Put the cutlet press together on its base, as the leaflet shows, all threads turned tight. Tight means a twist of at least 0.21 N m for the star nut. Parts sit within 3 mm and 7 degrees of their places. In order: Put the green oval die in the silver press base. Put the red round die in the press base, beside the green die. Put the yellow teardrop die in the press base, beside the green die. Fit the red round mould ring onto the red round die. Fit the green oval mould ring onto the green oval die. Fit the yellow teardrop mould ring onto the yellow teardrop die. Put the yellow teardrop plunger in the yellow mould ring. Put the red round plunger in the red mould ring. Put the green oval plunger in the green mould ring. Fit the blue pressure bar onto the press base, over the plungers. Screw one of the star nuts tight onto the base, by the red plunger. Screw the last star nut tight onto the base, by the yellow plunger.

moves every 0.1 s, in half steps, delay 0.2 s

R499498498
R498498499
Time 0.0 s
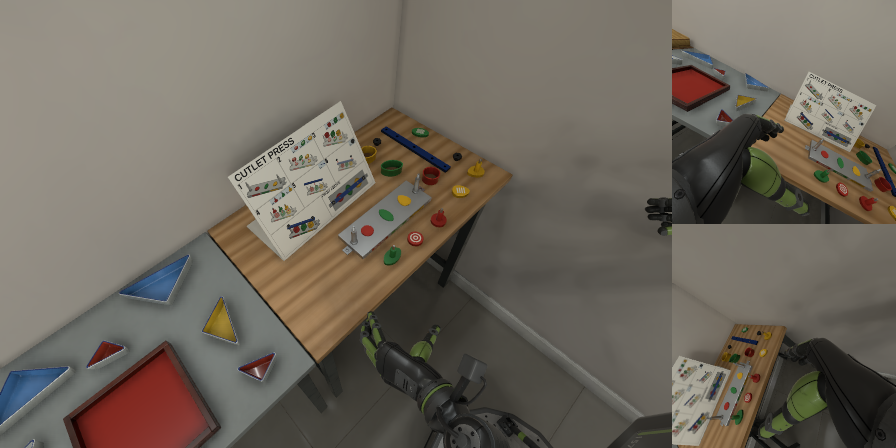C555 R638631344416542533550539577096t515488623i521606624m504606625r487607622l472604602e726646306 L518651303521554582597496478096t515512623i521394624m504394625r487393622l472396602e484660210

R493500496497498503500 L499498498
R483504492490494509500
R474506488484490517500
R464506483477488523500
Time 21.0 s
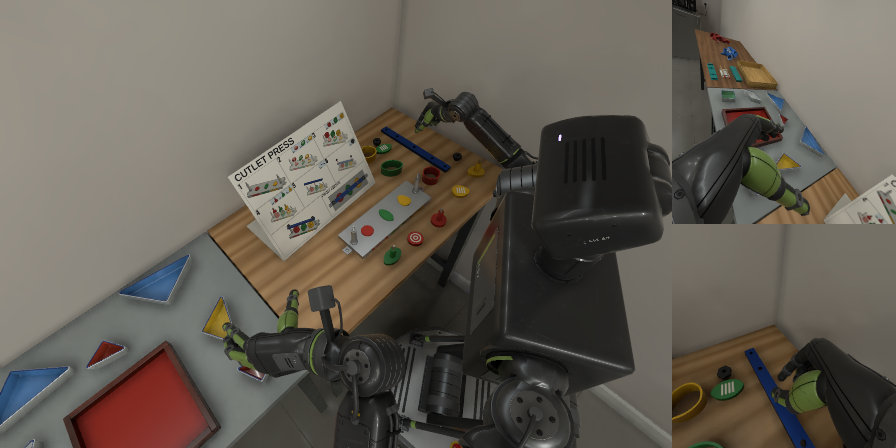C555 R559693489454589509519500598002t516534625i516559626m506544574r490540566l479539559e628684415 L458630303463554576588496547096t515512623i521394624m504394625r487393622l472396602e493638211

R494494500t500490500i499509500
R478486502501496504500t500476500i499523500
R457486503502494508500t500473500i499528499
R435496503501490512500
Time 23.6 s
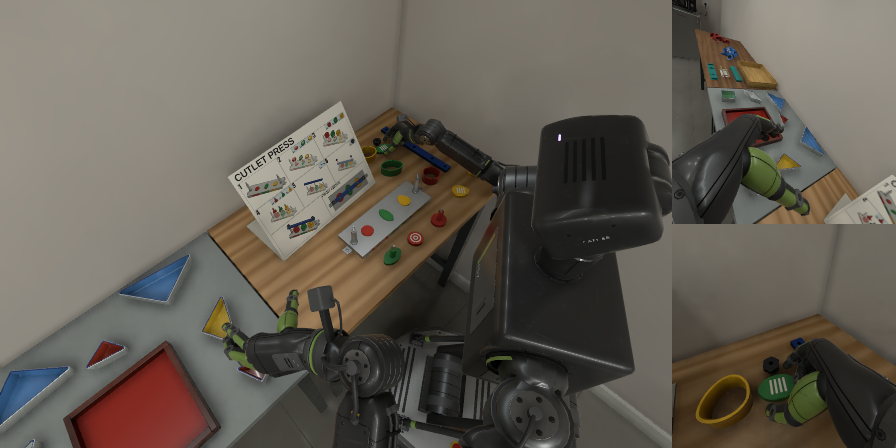C555 R532715492441581504507500600038t515510625i515583625m506544574r490540566l479539559e615691416 L458630303463554576588496547096t515512623i521394624m504394625r487393622l472396602e493638211

R498508499
R501508498
R501510498
R501496498
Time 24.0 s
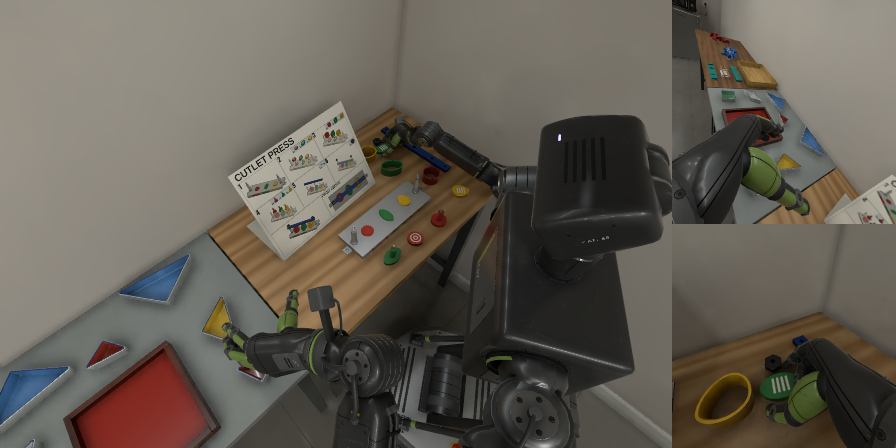C555 R531717493441581504507500600038t515510625i515583625m506544574r490540566l479539559e614692416 L458630303463554576588496547096t515512623i521394624m504394625r487393622l472396602e493638211

R499496498
hold
hold
hold
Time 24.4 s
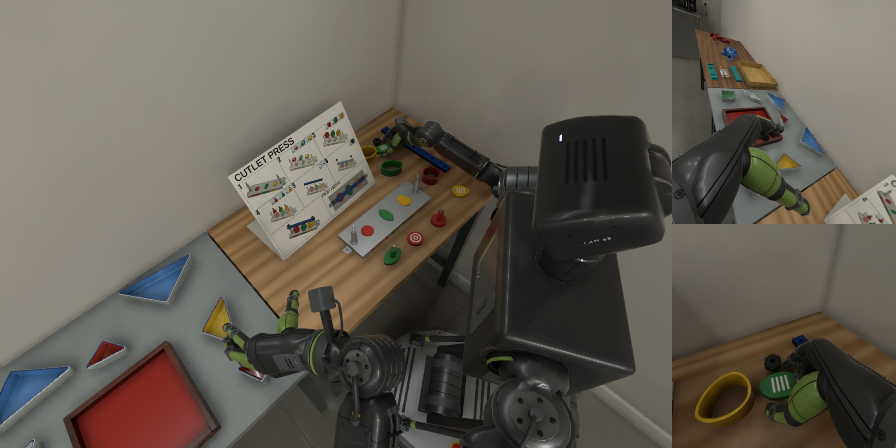C555 R531717492441581504507500600037t515511625i515583625m506544574r490540566l479539559e614692416 L458630303463554576588496547096t515512623i521394624m504394625r487393622l472396602e493638211

hold
Rt500505500i500495500
hold
R502496499i500495500
Rt500504500i500495500
Rt500503500i500495500
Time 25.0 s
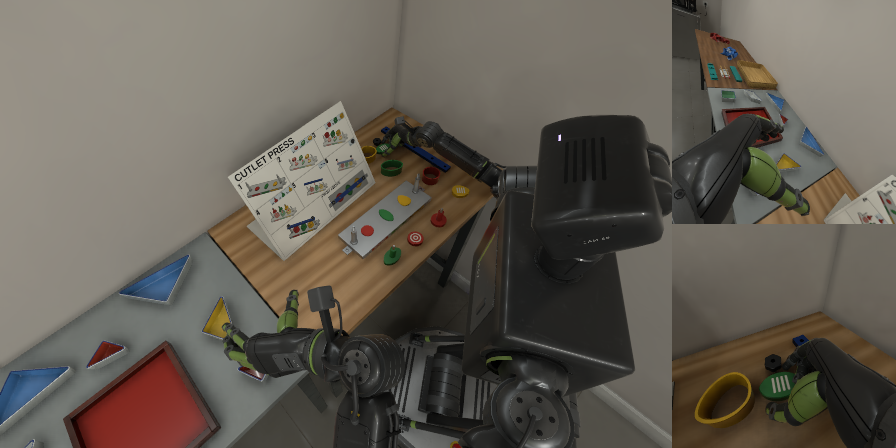C555 R531717492441581504507500600033t515513625i515579625m506544574r490540566l479539559e614692416 L458630303463554576588496547096t515512623i521394624m504394625r487393622l472396602e493638211

Rt500504500i500495500
Rt500504500i500495500
Rt500501500i500499500
Rt500506499i500494499m500500499r500500499
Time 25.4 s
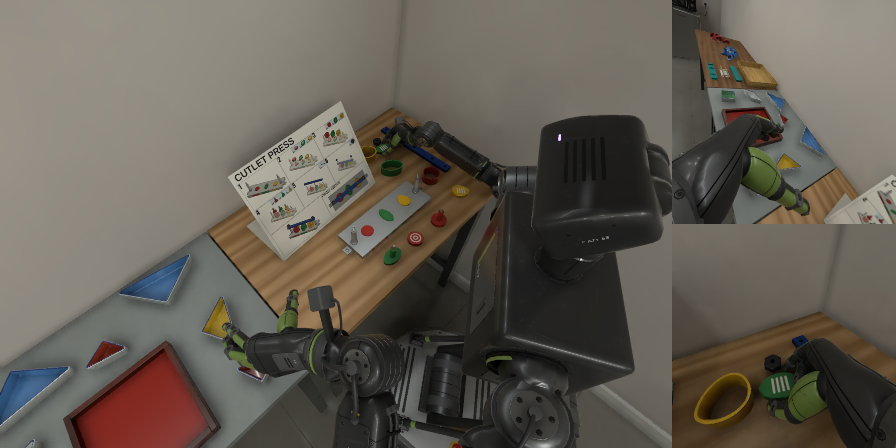C555 R531717493441581504507500600027t515517625i515575625m506544574r490540566l479539559e614692416 L458630303463554576588496547096t515512623i521394624m504394625r487393622l472396602e493638211

Rt500511498i501490498m500500497r500500497l501500497
Rt500513497i501487497
Rm500500497r500500497
Rt501513498i502486498m500500497r500500497l501500498
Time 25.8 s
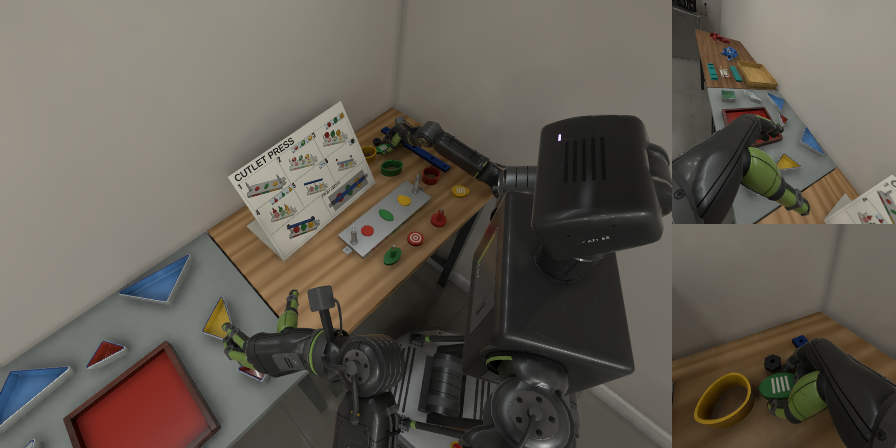C555 R531717493441581504507500600025t515518625i515573625m506543574r490540566l479539559e614692416 L458630303463554576588496547096t515512623i521394624m504394625r487393622l472396602e493638211

Rm500500497l500500498
Rm500500497r500500497l500500498
Ri501487497m500500497r500500497l500500498
hold
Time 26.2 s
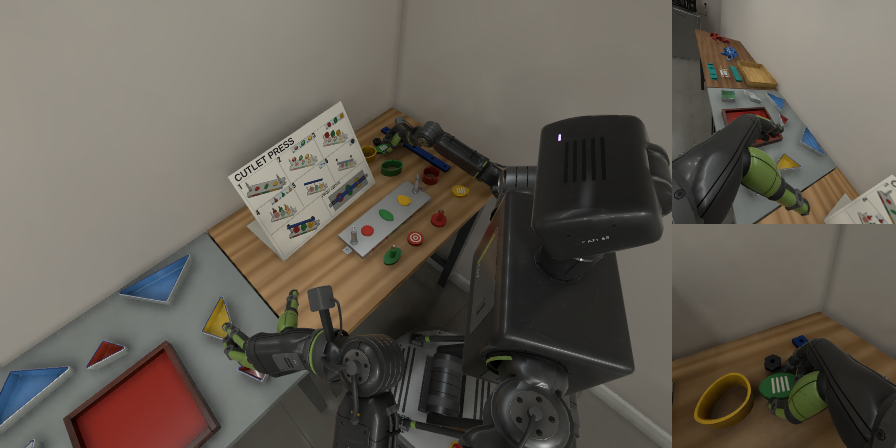C555 R531717493441581504507500600024t515519624i516572626m506544569r491540561l479539555e614692416 L458630303463554576588496547096t515512623i521394624m504394625r487393622l472396602e493638211

R501498498t501514497m500500497r499501497l500501498
hold
hold
R508496492500510500500m500501498r500501499l500501499
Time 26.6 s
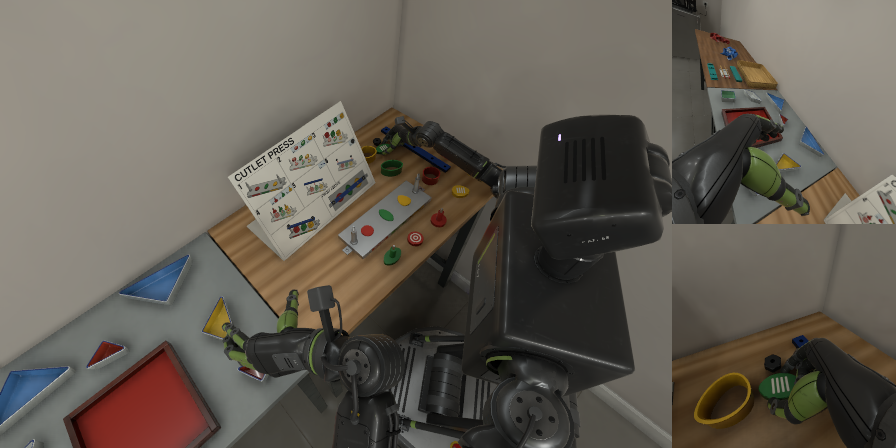C555 R531717493441581504507500600024t515519624i515571625m506544565r490540558l479540553e614692416 L458630303463554576588496547096t515512623i521394624m504394625r487393622l472396602e493638211

R513492488500520500500
R511492489501524502500
R511496489501522502500t500514498r500502499l500501499
R511498487500522500500
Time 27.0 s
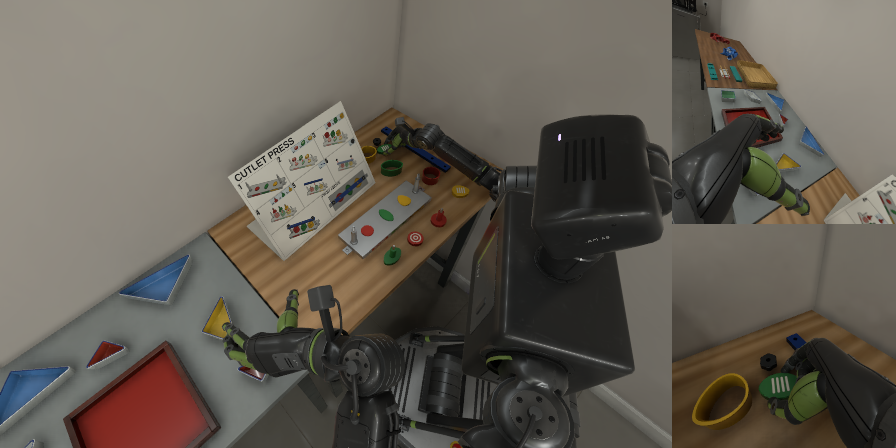C555 R533716491442581510517500599024t516519624i515572625m506545563r490541557l478541551e614694414 L458630303463554576588496547096t515512623i521394624m504394625r487393622l472396602e493638211

R511498489500522500500
R511500487498524501500e485516483
R513502486498526501500e483516484
R508500492500518500500
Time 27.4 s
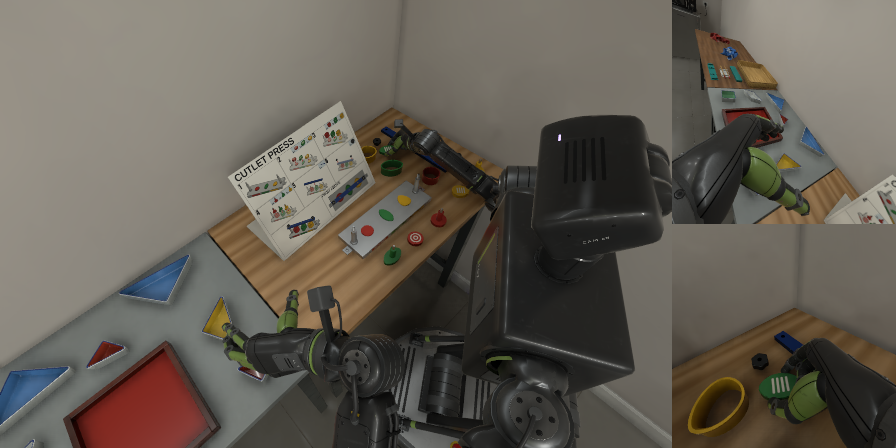C555 R535716489444581520533500594024t515519625i515572625m506545563r490543556l478542551e610699409 L458630303463554576588496547096t515512623i521394624m504394625r487393622l472396602e493638211

hold
hold
hold
hold
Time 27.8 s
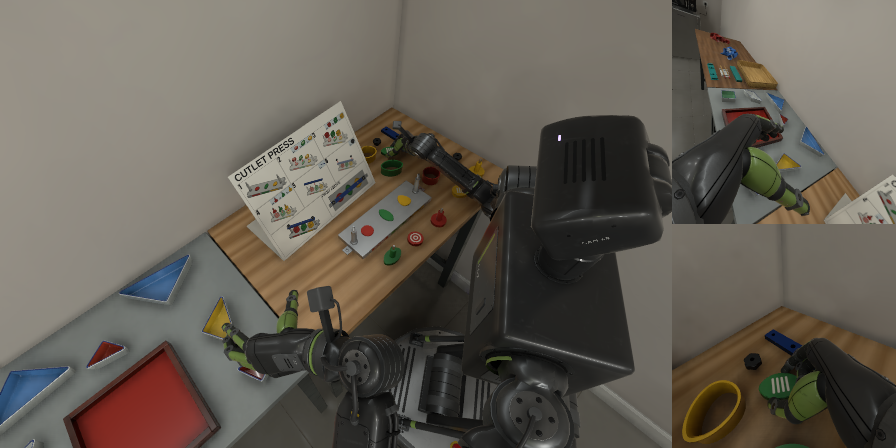C555 R537717488447581525543500590024t515519625i515572625m506545563r490543556l478542551e608701407 L458630303463554576588496547096t515512623i521394624m504394625r487393622l472396602e493638211

Rt500511498i501491498
Rt500504500i500497500
Rt500499500i500501500
Rt500497500i500503500
Rt500495500i500505500
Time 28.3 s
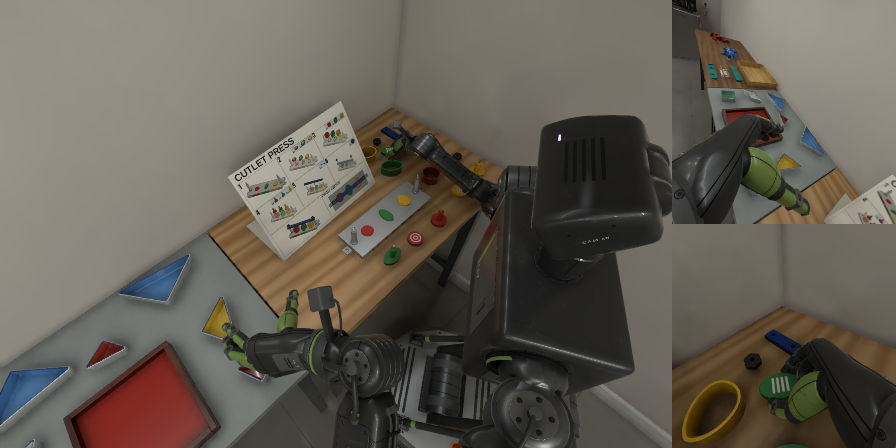C555 R537717488447581525543500590025t515519625i515572625m506545563r490543556l478542551e608701407 L458630303463554576588496547096t515512623i521394624m504394625r487393622l472396602e493638211

Rt500493500i500508500m500499505r500498504l500498504
Rt500496500i500506500m500498507r500499504l500499503
Rt500499500i500503500m500499509r500498507l501498506
Rm500500506r500500504l501499503
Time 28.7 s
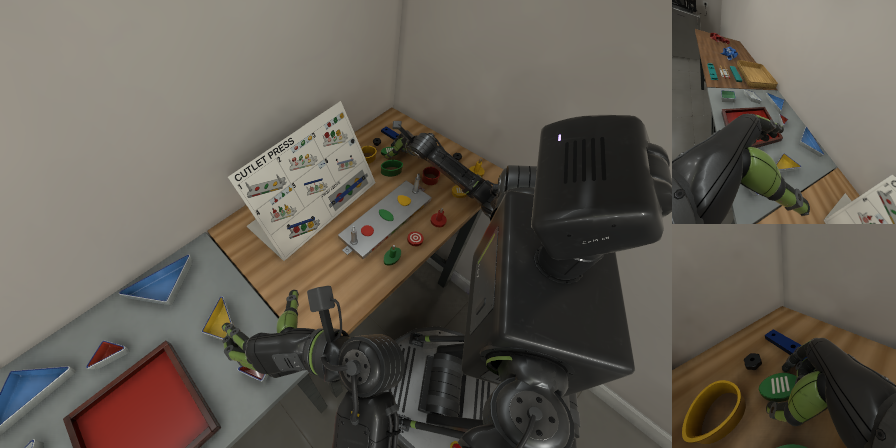C555 R537717488447581525543500590034t515512625i515579626m506544565r490542558l478541552e608701407 L458630303463554576588496547096t515512623i521394624m504394625r487393622l472396602e493638211

Rm500501504r500500504l500500502
R501498498500496500500r500500502l500500502
R502498499500484500500r500500502
R502498499500472500500m500500501
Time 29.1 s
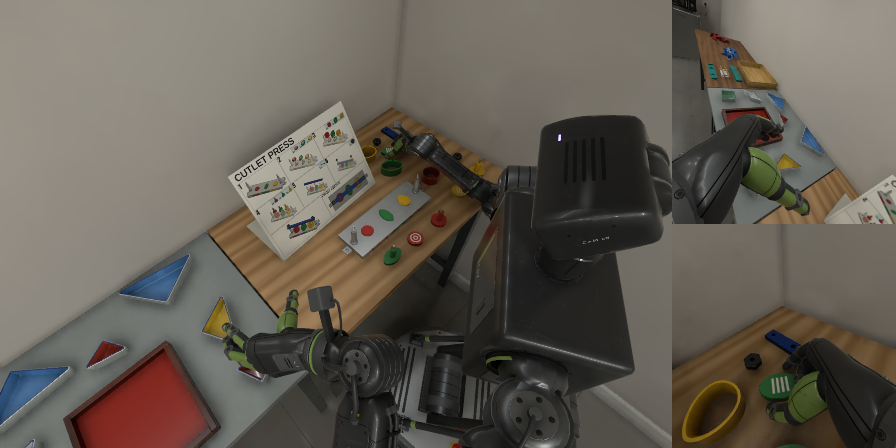C555 R537717488447581525543500590035t515512625i515581625m506543573r490541563l478540556e608701407 L458630303463554576588496547096t515512623i521394624m504394625r487393622l472396602e493638211

R502498499500466500500r500499501l500500502
R502498499502466499500r500499501
R502498499502478499500r500499501l501500501
hold
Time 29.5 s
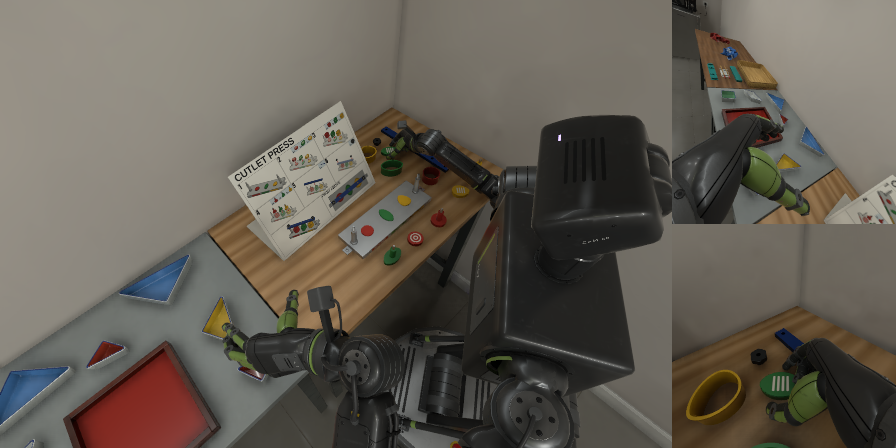C555 R537717488443581513523500597035t515512625i515581625m506544574r490541565l478539559e614698409 L458630303463554576588496547096t515512623i521394624m504394625r487393622l472396602e493638211

hold
hold
Rt500505500i500495500
R501498498
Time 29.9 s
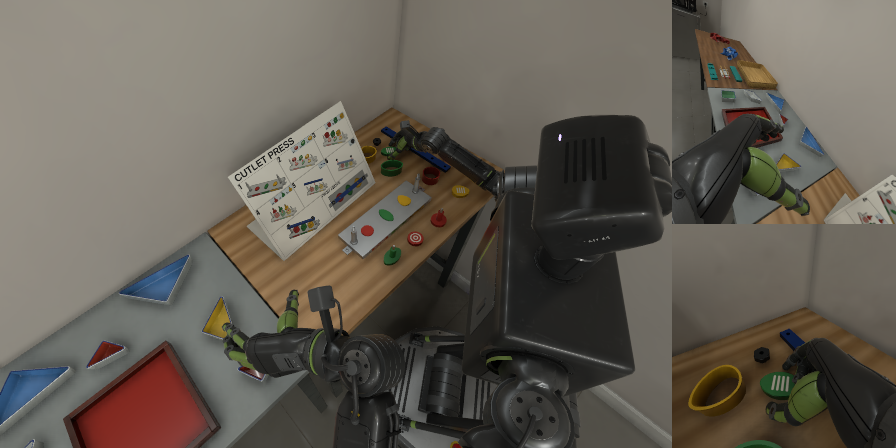C555 R537717488442581510517500599035t515513625i515581625m506544574r490540566l479539559e617696410 L458630303463554576588496547096t515512623i521394624m504394625r487393622l472396602e493638211

Ri500495500
Rt500504500i500495500
Rt500504500i500494500
Rt500504500i500494500
Rt500505500i500494500
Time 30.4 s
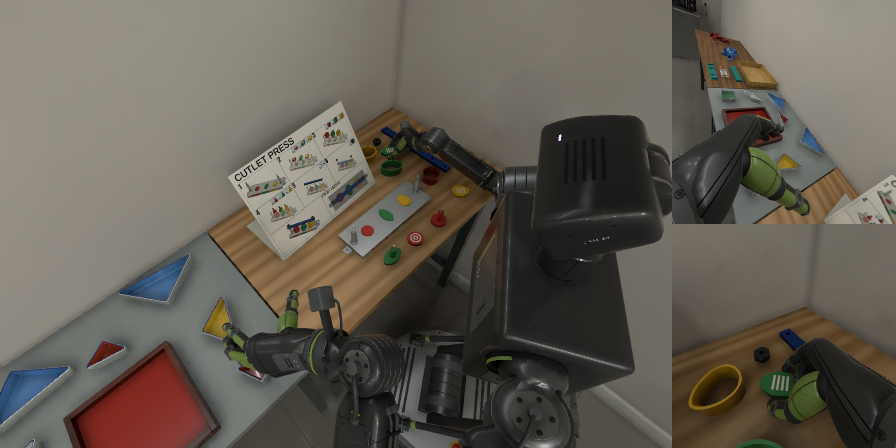C555 R537717488442581510517500599027t515517625i515575626m506544574r490540566l479539559e617696410 L458630303463554576588496547096t515512623i521394624m504394625r487393622l472396602e493638211

Rt500504499i501496499
Rt500509498i501491498m500500498r500500498l500500498
Rt501513497i502487497m500500497r500500497
Rt501513497m500500497l500500497
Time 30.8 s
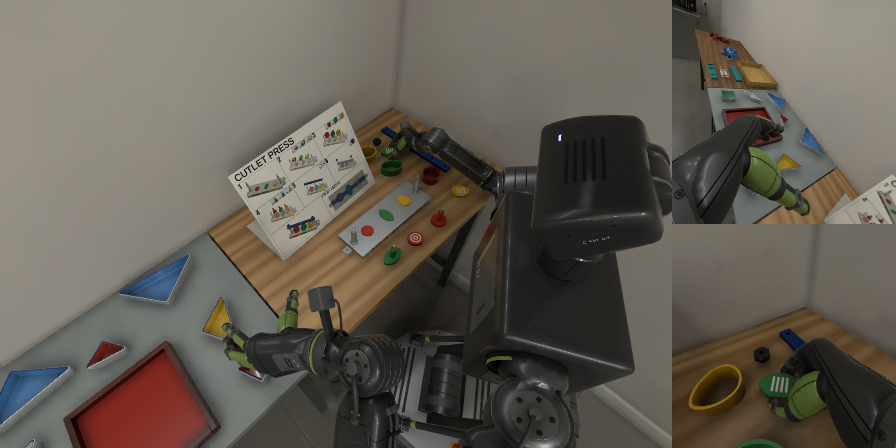C555 R537717488442581510517500599023t515520625i515572626m506544574r490540566l479539559e617696410 L458630303463554576588496547096t515512623i521394624m504394625r487393622l472396602e493638211

Rt501514497i501486497m500500497r500500497
Rm500500497r500500497l501501498
Rm500500497l501501498
Ri502486497m500500497r500500497l500501498
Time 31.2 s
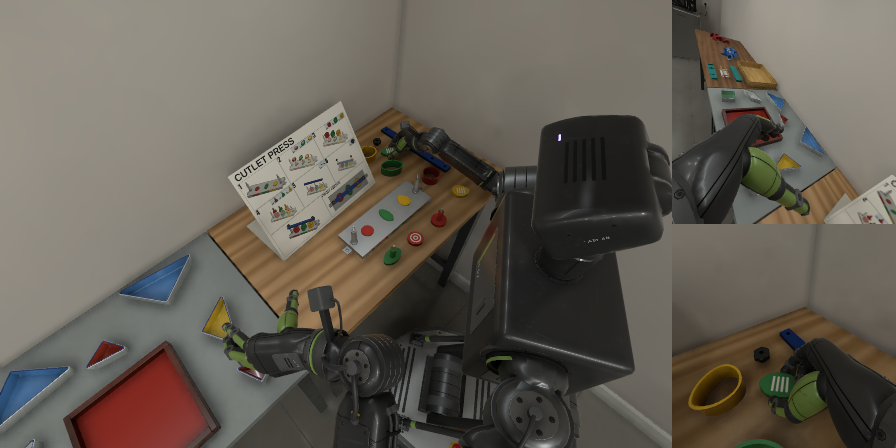C555 R537717488442581510517500599021t515521624i515571625m506544570r490540562l479539556e617696410 L458630303463554576588496547096t515512623i521394624m504394625r487393622l472396602e493638211

R501486498500498500500
R501464496500492500500m500500497r500501497l500500498
R499452488500482500500
R498456478500470500500m500500497l500501498
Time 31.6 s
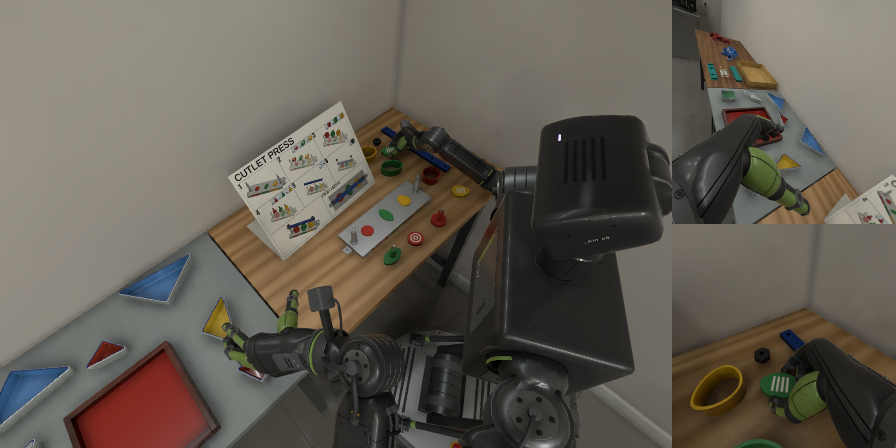C555 R537715488442581509515500599021t515521624i515571625m506544567r491540559l479541554e617695410 L458630303463554576588496547096t515512623i521394624m504394625r487393622l472396602e493638211

R498466469500464500500e538462517
R496474464500462500500m500501498r499501499e537462513
R494480462500462500500
R493482460502462499500
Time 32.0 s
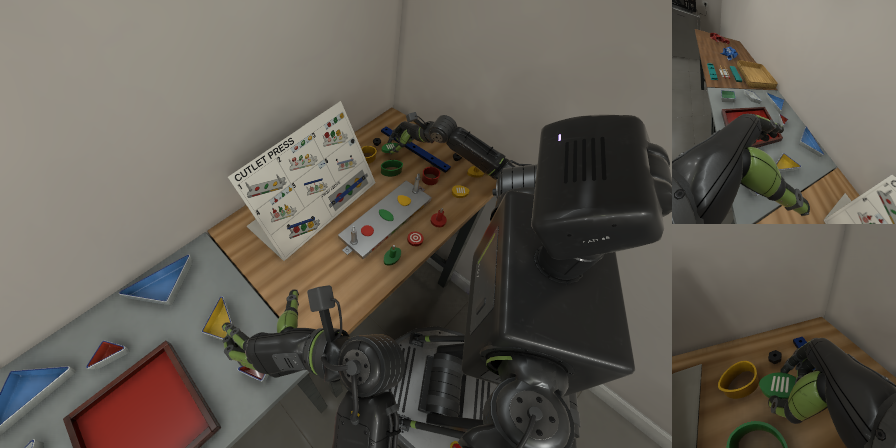C555 R536707482441581496493500600021t515521624i515571625m506544564r491541557l478541552e623689414 L458630303463554576588496547096t515512623i521394624m504394625r487393622l472396602e493638211

R493486458502462499500r500501499l500500499
R492488456500462500500
R492490455500462500500
R492490455500462500500
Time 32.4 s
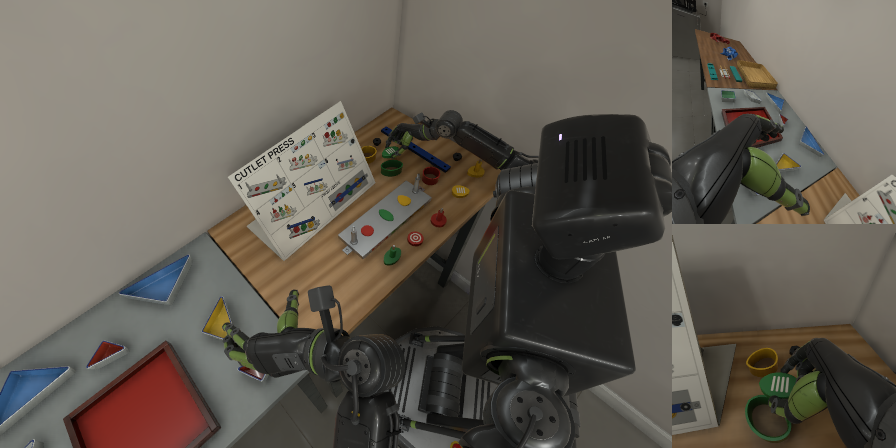C555 R534704473445581480465500594022t515521624i515571625m506545563r490542556l478542551e629683415 L458630303463554576588496547096t515512623i521394624m504394625r487393622l472396602e493638211

R491492453500462500500
R491492453500462500500
R491494451500462500500
R491496451500462500500
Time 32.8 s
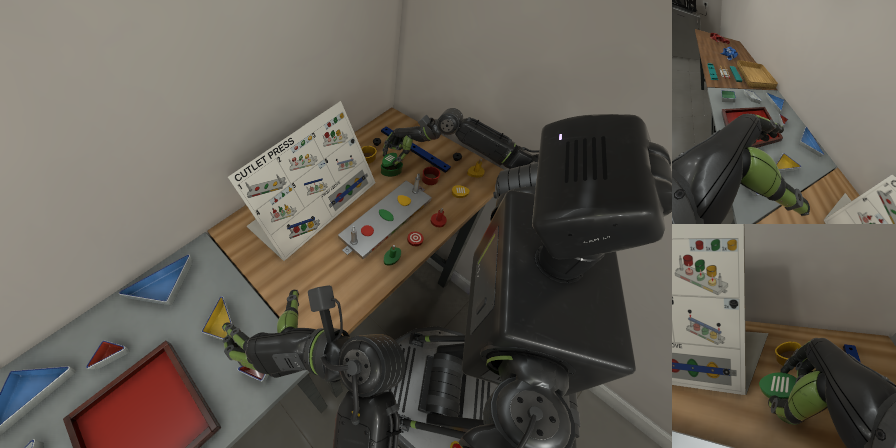C555 R533702464452581466442500582022t515521624i515571625m506545563r490542556l478542551e630679417 L458630303463554576588496547096t515512623i521394624m504394625r487393622l472396602e493638211

R490496449500462500500
R490494449500462500500
R490496449500462500500
R490498449500462500500
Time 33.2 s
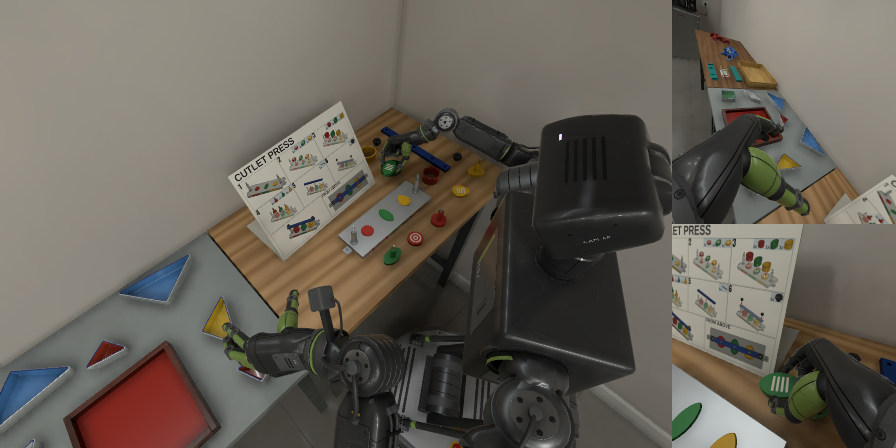C555 R531701452465581453419500559022t515521624i515571625m506545563r490542556l478542551e629678420 L458630303463554576588496547096t515512623i521394624m504394625r487393622l472396602e493638211

R490498449500462500500
R490498449502462499500
R491500451502462499500
R491500451500462500500
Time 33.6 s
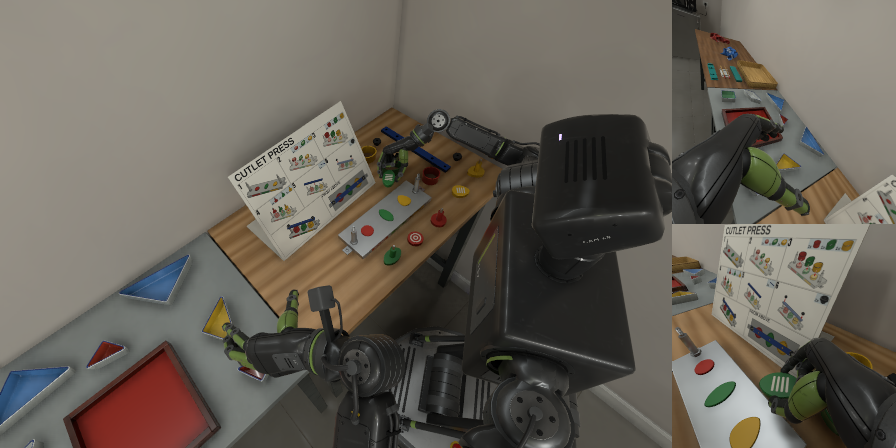C555 R529701440480581445406500533022t515521624i515571625m506545563r490542556l478542551e626676423 L458630303463554576588496547096t515512623i521394624m504394625r487393622l472396602e493638211

R489502451500462500500
R489502451500464500500
R491502453500462500500
R492504455500462500500
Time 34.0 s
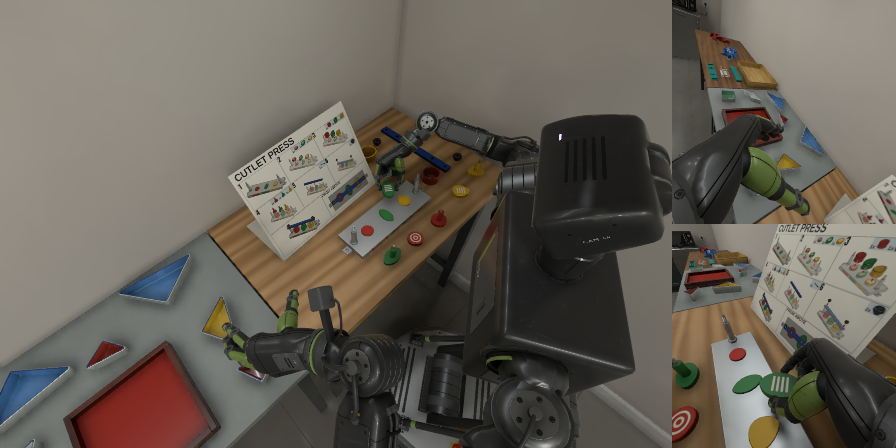C555 R527702431495581442400500508022t515521624i515571625m506545563r490542556l478542551e621674428 L458630303463554576588496547096t515512623i521394624m504394625r487393622l472396602e493638211

R492506456500464500500
R493508458500464500500
R491510461500462500500
R492512463500462500500
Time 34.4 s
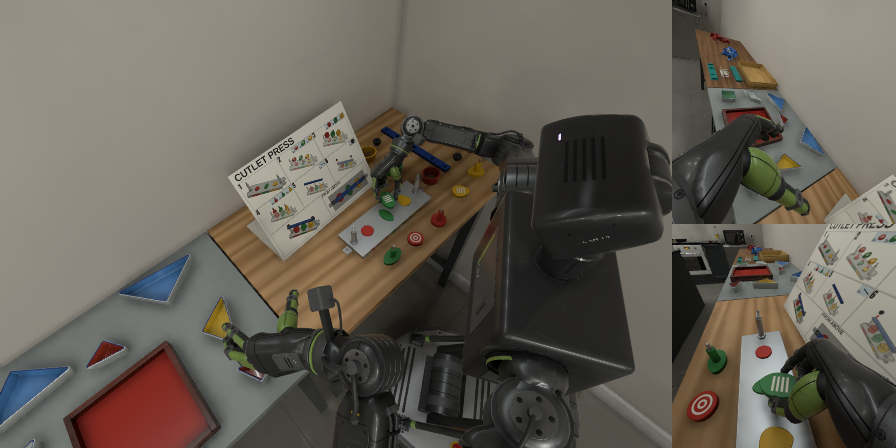C555 R525703421512581442402500480022t515521624i515571625m506545563r490542556l478542551e613672433 L458630303463554575588496547096t515512623i521394624m504394625r487393622l472396602e493638211

R494516471502468499500
R497520482502478501500
R499516490501486502500
hold
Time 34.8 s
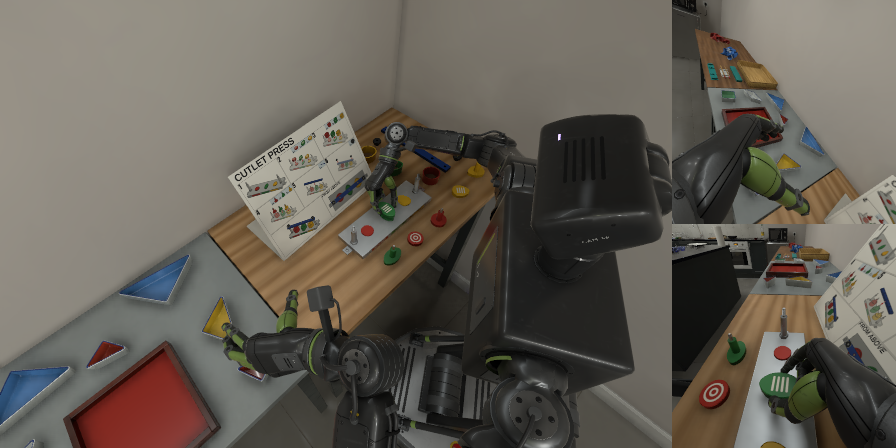C555 R524707414528581449412500452022t515521624i515571625m506545563r490542556l478542551e603673435 L458630303463554575588496547096t515512623i521394624m504394625r487393622l472396602e493638211

R501500498
hold
hold
R502498499498500499500
R502500501496500499500
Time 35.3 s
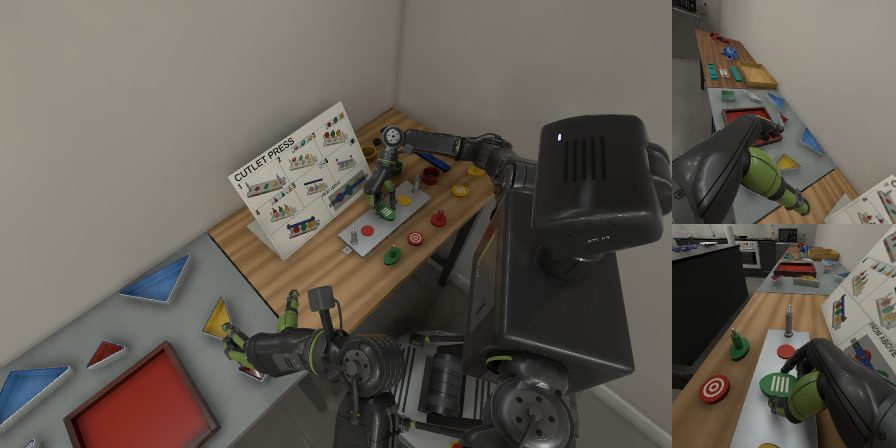C555 R524709413530581450414500448022t515521624i515571625m506545563r490542556l478542551e601675435 L458630303463554576588496547096t515512623i521394624m504394625r487393622l472396602e493638211

R501502502496500499500
R500506500
R502508499
R502510499
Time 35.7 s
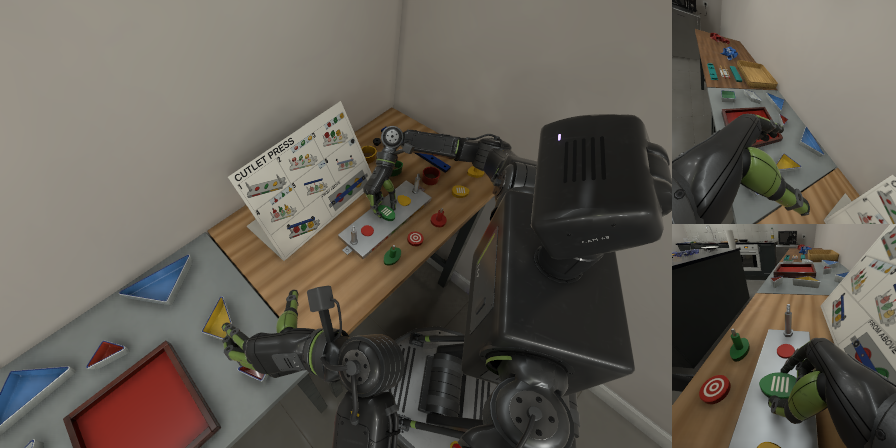C555 R524709413531579448414499448022t515521624i515571625m506545563r490542556l478542551e600676434 L458630303463554576588496547096t515512623i521394624m504394625r487393622l472396602e493638211

R502510499
hold
R501502498
hold
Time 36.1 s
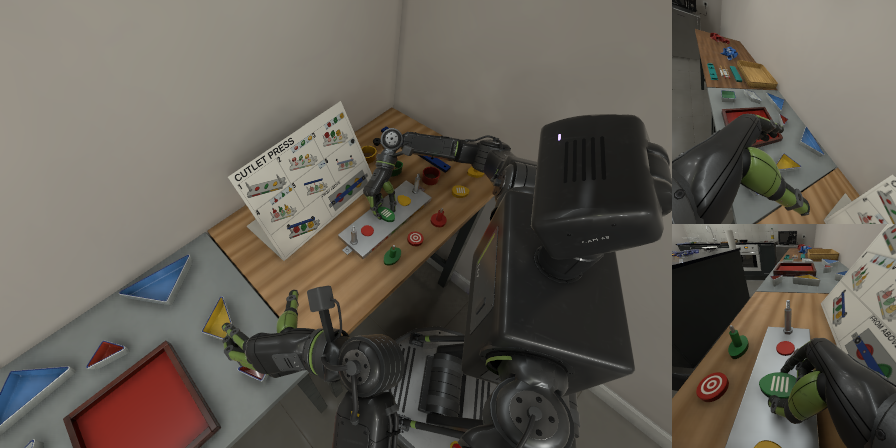C555 R524712413531579447414499448022t516521624i515571625m506545563r490542556l478542551e600677434 L458630303463554576588496547096t515512623i521394624m504394625r487393622l472396602e493638211

hold
R502498499
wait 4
Rt500506499i501493499
R501500498t500499500i500499500
Rt500498500i500502500
Rt500496500i500504500
Rt499492500i500510500m500499503r500499502l500499501
